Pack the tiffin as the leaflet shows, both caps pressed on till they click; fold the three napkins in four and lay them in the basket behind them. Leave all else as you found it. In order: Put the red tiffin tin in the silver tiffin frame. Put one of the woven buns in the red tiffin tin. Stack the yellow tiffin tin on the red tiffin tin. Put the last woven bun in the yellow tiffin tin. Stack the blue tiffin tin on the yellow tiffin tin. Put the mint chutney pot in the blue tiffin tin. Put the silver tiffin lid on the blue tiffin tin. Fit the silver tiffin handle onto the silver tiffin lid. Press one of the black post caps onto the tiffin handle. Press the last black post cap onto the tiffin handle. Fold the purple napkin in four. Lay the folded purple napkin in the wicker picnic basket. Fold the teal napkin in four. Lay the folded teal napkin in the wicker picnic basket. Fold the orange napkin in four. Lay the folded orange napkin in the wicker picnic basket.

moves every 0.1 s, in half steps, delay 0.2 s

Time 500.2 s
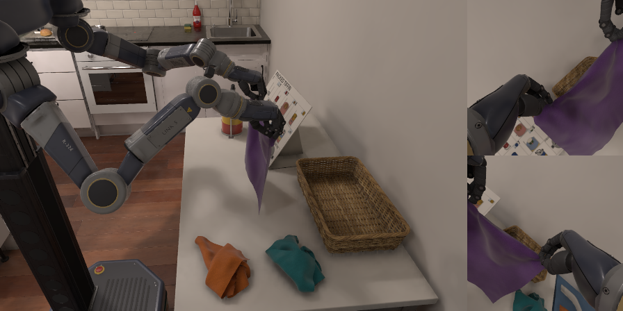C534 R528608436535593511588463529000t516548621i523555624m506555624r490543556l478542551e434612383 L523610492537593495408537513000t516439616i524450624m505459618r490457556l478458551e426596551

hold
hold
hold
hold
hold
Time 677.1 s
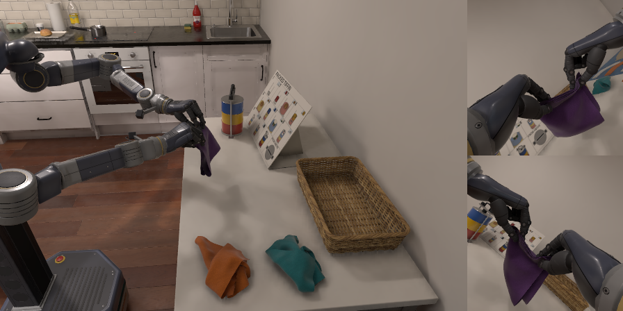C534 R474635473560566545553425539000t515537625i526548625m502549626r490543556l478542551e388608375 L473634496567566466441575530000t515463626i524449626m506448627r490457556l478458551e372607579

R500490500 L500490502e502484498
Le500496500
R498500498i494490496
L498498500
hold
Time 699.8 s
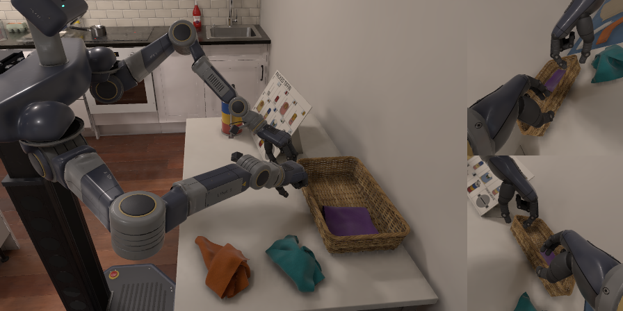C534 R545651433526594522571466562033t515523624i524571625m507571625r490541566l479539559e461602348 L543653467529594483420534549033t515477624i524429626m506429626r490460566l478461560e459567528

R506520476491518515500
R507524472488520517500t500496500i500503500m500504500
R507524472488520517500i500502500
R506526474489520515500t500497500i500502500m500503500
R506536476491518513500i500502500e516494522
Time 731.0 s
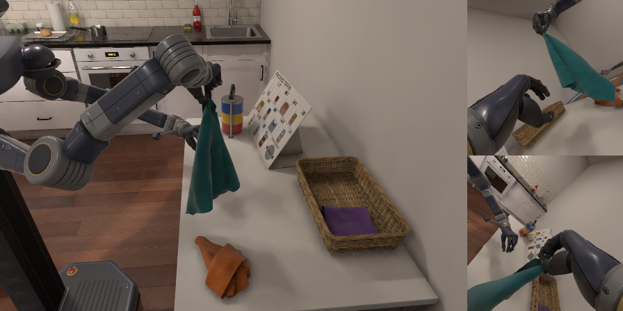C534 R485582433518592534500466594000t516545622i524554624m505553624r489543556l478542551e420588372 L478651480555550433468587538033t515477624i524429626m506429626r490460566l478461560e376640561

hold
hold
hold
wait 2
R496498500 L498498500498500500500t500501500m500499500
R496496500 L496496498494498499500
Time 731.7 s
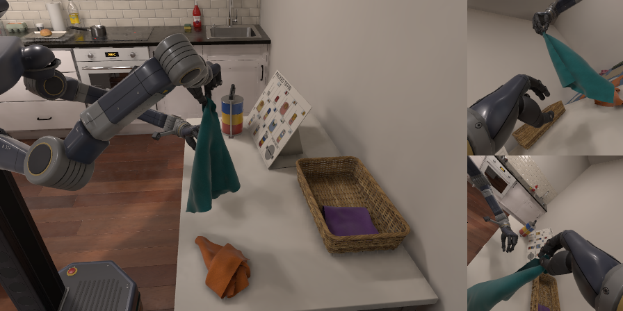C534 R485582433518592534500466594000t516545622i524554624m505553624r489543556l478542551e420588372 L478651480555550433468587538033t515477624i524429626m506429626r490460566l478461560e376640561

R494494503 L496496498486496501500
R491490505 L496494498480496502500
R489488507 L496494498476494504500
R489486509 L496494496472492503500
R489486509 L497494494470492503500
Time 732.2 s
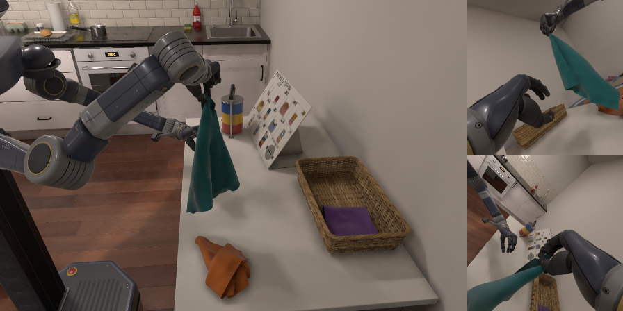C534 R484580433518592534500466594000t516545622i524554624m505553624r489543556l478542551e420587373 L478649480557542429466590526034t514478624i524429626m506429626r490460566l478461560e374644558

R487486507 L497492494470492503500
R489488507 L497492494470492503500
R489488507 L495492493470492503500
R489486509 L494492495470492503500
R489486509 L497492494470492503500
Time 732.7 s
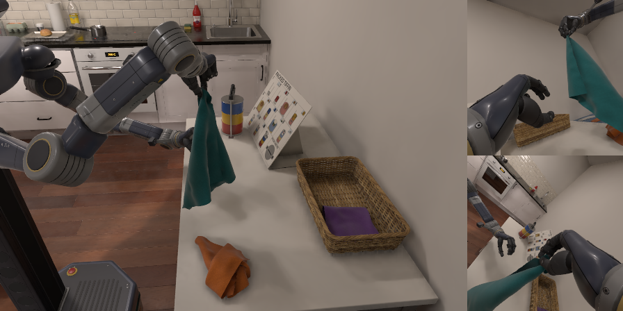C534 R482577436518592534500466594000t516545622i524554624m505553624r489543556l478542551e420586373 L478647478561523424461592497034t514478624i524429626m506428626r490460566l478461560e369656549

R489488507 L497494494472492503500
R489488507 L497494494472494503500i500499500
R489486509 L494492495470492501500
R489486509 L495492493468492503500
R487486507 L495492493470492503500
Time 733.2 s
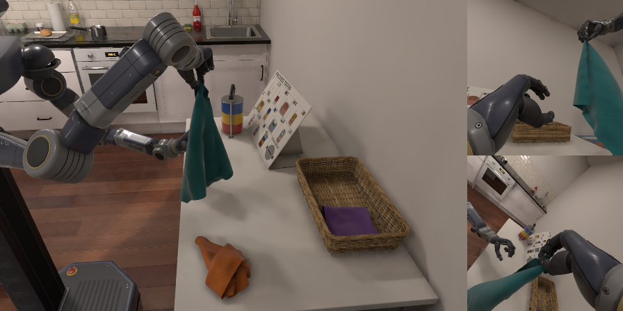C534 R480574438518592534500466594000t516545622i524554624m505553624r489543556l478542551e420584374 L478645477565504425459586469034t514478624i524428626m506428626r490460566l478461560e364664537

R487486507e498490502 L497492494472492503500
R489488507e500484502 L497492494470492503500
R491488509 L495492493470492503500
R489486509 L495494493470492503500
R489486509 L495492493470492503500
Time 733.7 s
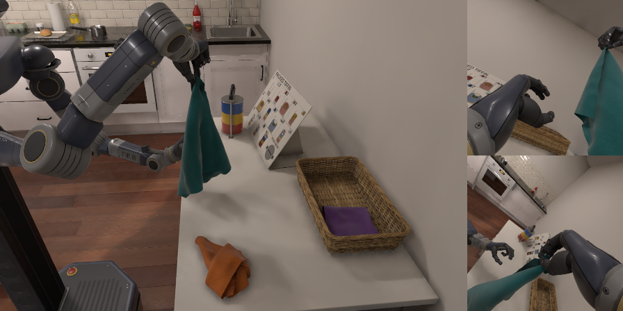C534 R478570440518592534500466594000t516545622i524554624m505553624r489543556l478542551e420582374 L477642475571486431460572443035t514478624i524428626m506428626r490460566l478461560e361669525

R489488509 L497492492470492503500
R489488509 L497490492470492503500
R489486509 L497492494470492503500
R489486509 L495492493470494503500
R489488507 L495492493474494504500
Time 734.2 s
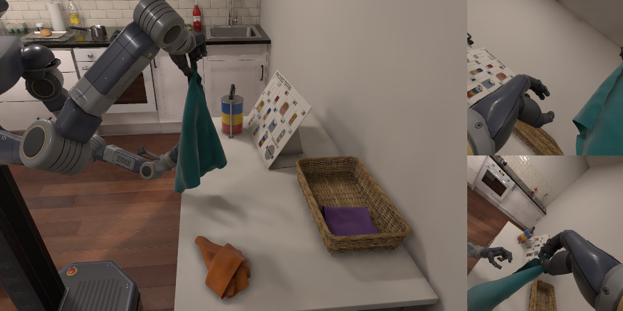C534 R476567442518592534500466594000t516545622i524554624m505553624r489543556l478542551e420580375 L477640473577470443462551422035t514478624i524428626m506428626r490460566l478461560e361671518

R489490507 L497492494478494502500
R491492505 L498494496484496501500
R496494504 L498496498490498501500
hold
hold
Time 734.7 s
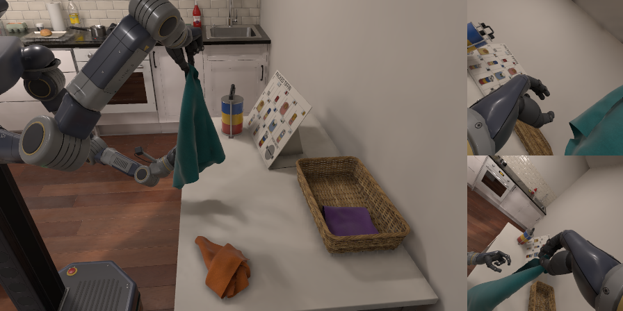C534 R474565443518592534500466594000t516545622i524554624m505553624r489543556l478542551e419578376 L477638472580461453465533412035t514478624i524428626m506428626r490460566l478461560e364671513

hold
hold
hold
hold
hold
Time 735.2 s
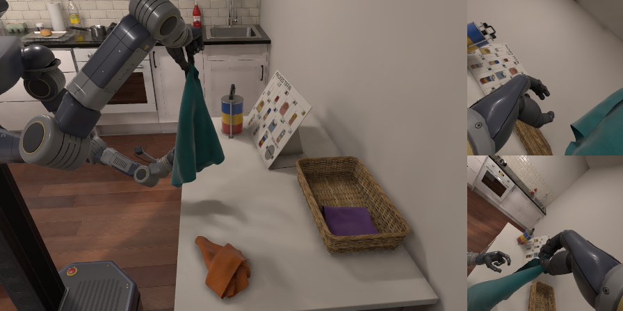C534 R474564444518592534500466594000t516545622i524554624m505553624r489543556l478542551e419578376 L477638472580461455465531412035t514478624i524428626m506428626r490460566l478461560e364671513

hold
hold
hold
hold
hold
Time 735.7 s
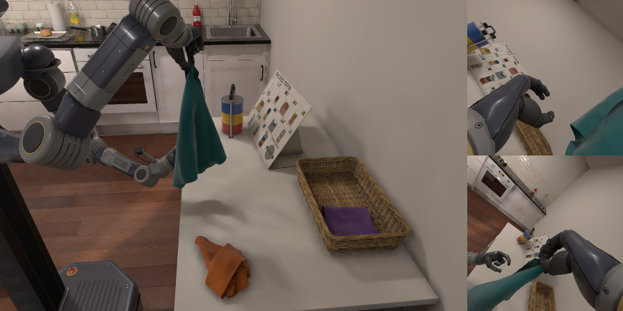C534 R474564444518592534500466594000t516545622i524554624m505553624r489543556l478542551e419578376 L477638472580461455465532412035t514478624i524428626m506428626r490460566l478461560e364671513

hold
hold
hold
hold
hold
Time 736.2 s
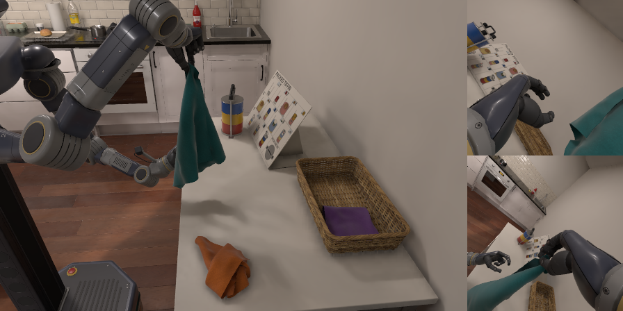C534 R474564444518592534500466594000t516545622i524554624m505553624r489543556l478542551e419578376 L477638472580461455465532412035t514478624i524428626m506428626r490460566l478461560e364671513

hold
hold
hold
hold
hold
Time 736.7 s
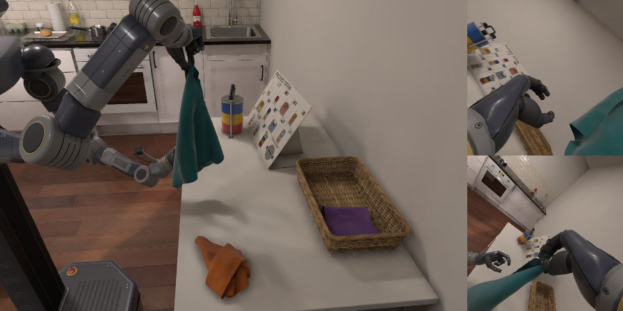C534 R474564444518592534500466594000t516545622i524554624m505553624r489543556l478542551e419578376 L477638472580461455465532412035t514478624i524428626m506428626r490460566l478461560e364671513

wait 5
L498498498500498498500
L498498496
L501498492500498496500
L503498488501496494500
L503498484501494492500
L504498482501494490500
L504496480501494490500
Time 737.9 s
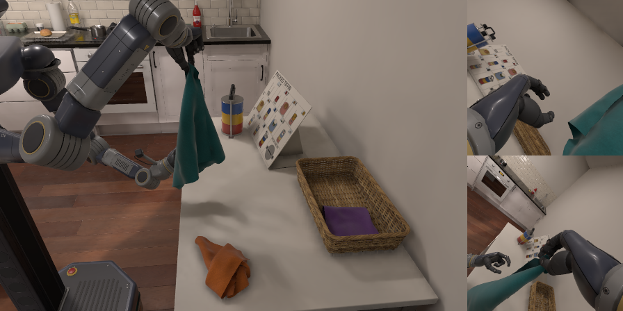C534 R474564444518592534500466594000t516545622i524554624m505553624r489543556l478542551e419578376 L477638470580459456468533411035t514478624i524428626m506428626r490460566l478461560e367670512

L506496480501494492500
L506498482503496492500
L504498482503496490500
L504498480501494490500
L506496482501494492500
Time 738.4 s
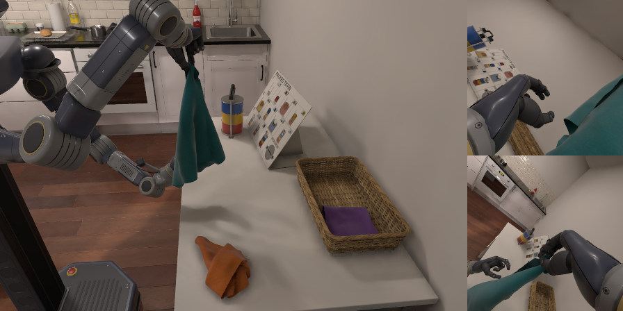C534 R474564444518592534500466594000t516545622i524554624m505553624r489543556l478542551e419578376 L479637465579453460476536410035t514478624i524428626m506428626r490460566l478461560e375667508

L506496482501494492500
L504496482501494492500
L504496480501496494500
L504496482
L502496482
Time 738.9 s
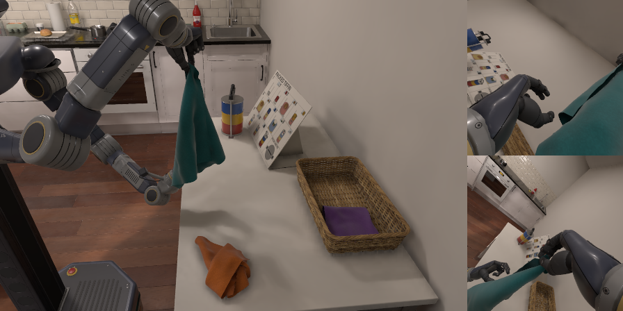C534 R474564444518592534500466594000t516545622i524554624m505553624r489543556l478542551e419578376 L481637460576447464484539409035t514478624i524428626m506428626r490460566l478461560e383662502

L501494484
L504496482
L504496482
L501492484
L501490486
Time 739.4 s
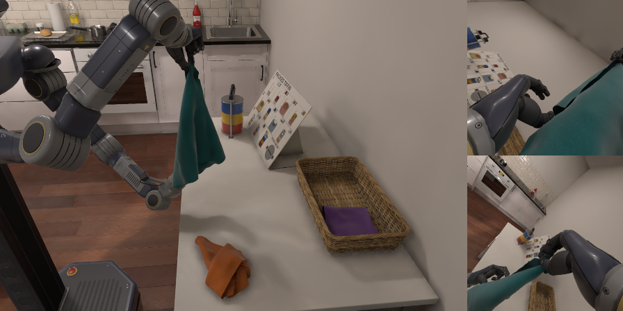C534 R474564444518592534500466594000t516545622i524554624m505553624r489543556l478542551e419578376 L482636455576446464485539409035t514478624i524428626m506428626r490460566l478461560e387659497

L499484492
L498480498
L498480502e507496509
L498478502
L496478502
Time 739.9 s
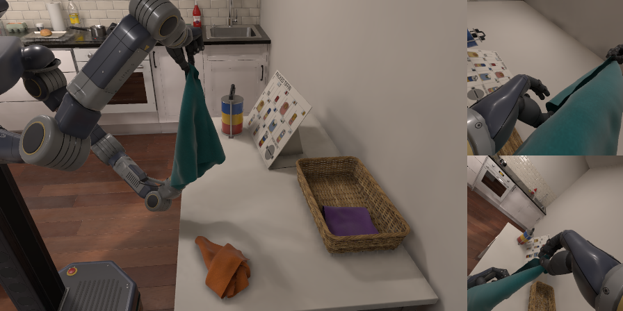C534 R474564443518592534500465594000t516545622i524554624m505553624r489543556l478542551e419578376 L483633451576446464485539409035t514478624i524428626m506428626r490460566l478461560e388658495

L496480502
L496480502
L498482502
L498488502
L498492502
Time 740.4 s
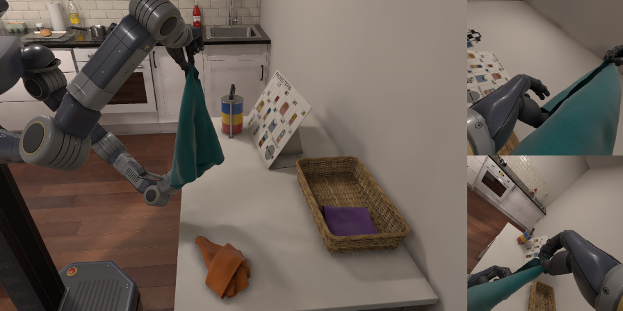C534 R474564443518592534500465594000t516545622i524554624m505553624r489543556l478542551e419578376 L483628451576446464485539409035t514478624i524428626m506428626r490460566l478461560e388658497

L496494502
hold
hold
hold
hold
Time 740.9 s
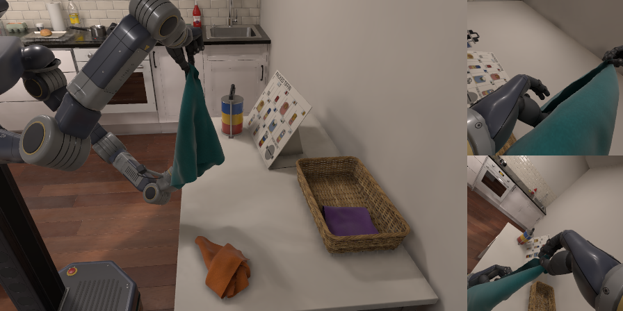C534 R474564443518592534500465594000t516545622i524554624m505553624r489543556l478542551e419578376 L483626451576446464485539409035t514478624i524428626m506428626r490460566l478461560e388658497

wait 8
L498500500t501499500i500502500m500501500
L496500500t501495499i500504499m500503499r500500499l500499499
L496500498t500497500i500504500m500504500r501500500l500499500
L494502497t500497500i500502500m500502500r501500500
L494502497t500492499i499504499m500504499r500500498l501500498
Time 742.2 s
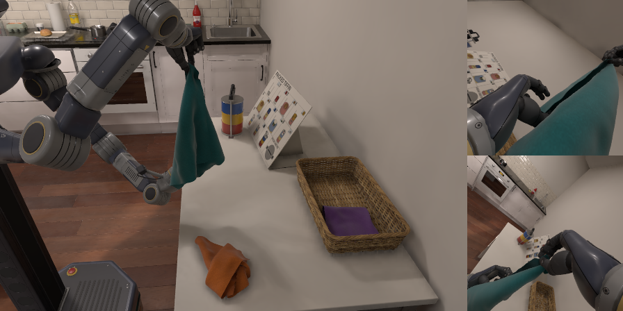C534 R474564443518592534500465594000t516545622i524554624m505553624r489543556l478542551e419578376 L483626451576446464485539409032t515477624i524430625m506430625r490460566l478461559e388658497

L494502497t500499500i500501500m500501500r499500500l501500500
L496502498t500496499i500503499m500503499r499500500
L496502498t500501501i500501501m500502501r500500501
L496502498t500498500i500501500m500501500
Lt501490498i499504499m500505499r500500498l500500498
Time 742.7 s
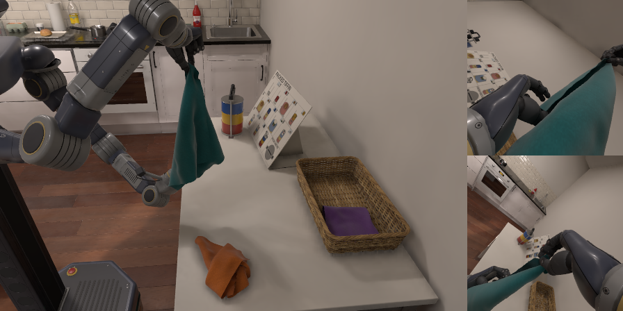C534 R474564443518592534500465594000t516545622i524554624m505553624r489543556l478542551e419578376 L482627449576446464485539409022t515471624i524434625m506434625r490460565l479461559e388658496

Lt502481494i499509497m499509496r500500497
L496498502i499509498l501500497
Lm500506498r500500497
Lt500497499r500500497l501499498
Lt500496499i500504499l500500498
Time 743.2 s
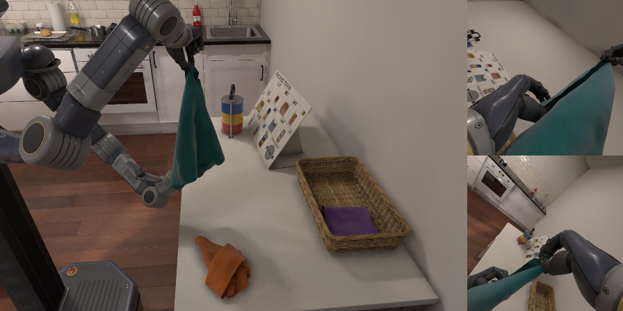C534 R474564443518592534500465594000t516545622i524554624m505553624r489543556l478542551e419578376 L482628449576446464485539409000t517455620i523442623m506443622r490460563l479461557e388658496

Lt500495499i500505499m500503500r500500497l500500498
Lt500494498i499506498l500500498
L498498500500502498500t501493498i499506498m500504499r500499497l500499498
Lt501492497i499507498m500504498l500499498
L496498502500500500500
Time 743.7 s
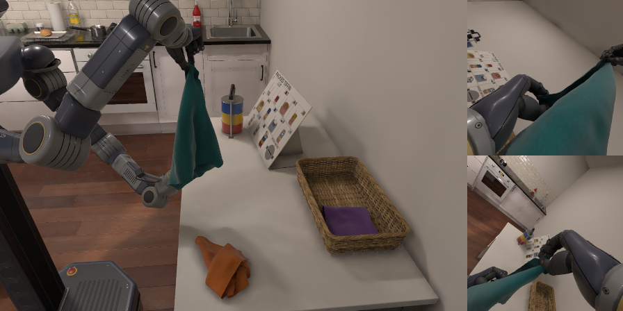C534 R474564443518592534500465594000t516545622i524554624m505553624r489543556l478542551e419578376 L482628449576446464485539409000t516455620i523442624m506445623r490460559l479460554e388658496

Lm499505499r500499499l500499499
Li499508498l500499499
Lt501491497r499499499
Lm500505498r499499499
Lt501489496i498508497
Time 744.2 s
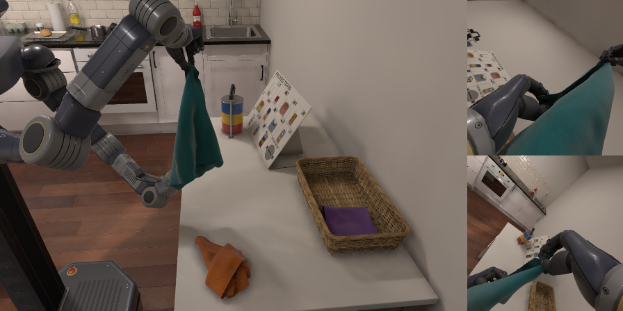C534 R474564443518592534500465594000t516545622i524554624m505553624r489543556l478542551e419578376 L482628449576446464485539409000t516455621i523443625m506446623r490459557l478458551e388658496

Lm500505498r500499499
Li498509497
hold
L498498504
Lm500506497
Lt501488495
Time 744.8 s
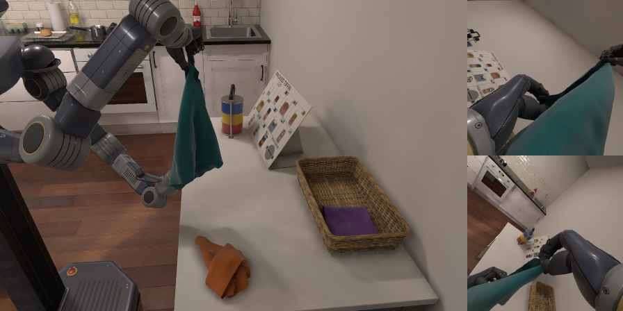C534 R474564443518592534500465594000t516545622i524554624m505553624r489543556l478542551e419578376 L482628449576446464485539409000t516455621i523443625m506447624r490457556l478458551e388658496

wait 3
L495496506502500500500
R494498501500502500500 L493494511506500501500
R494498501502504500500 L492490519510502503500
R494498499504506500500 L490486527514502505500
R492498495506510501500 L487482537520502506500
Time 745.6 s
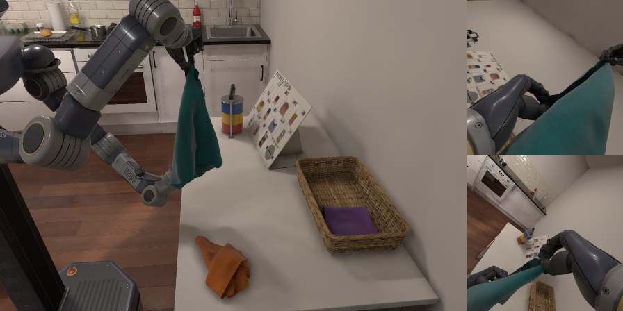C534 R474564443518592534501465594000t516545622i524554624m505553624r489543556l478542551e419578376 L482627450576447462485541410000t516455622i523443625m506447624r490457556l478458551e387659498

R493500493508512499500 L484478545523502508500
R493500493508512499500 L482476545525504508500
R491500493508512499500 L482476543525504508500
R491498493508512499500 L484478543525504508500i499510496
R493498493508510501500 L484480541525502508500
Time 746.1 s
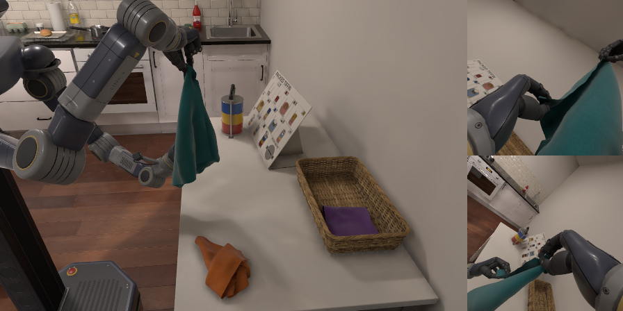C534 R473564442521590537509460591000t516545622i524554624m505553624r489543556l478542551e418583370 L479623459578460452479556420000t516455622i523443625m506447624r490457556l478458551e377666511

R493500493506510501500 L484480539527502508500e463510531
R493504491506512499500 L484480539527504508500e465508529
R493508491508512499500 L484480539527504508500
R493512489508512499500e486520473 L483482537527504508500
R493516489508512499500 L483482535527504508500
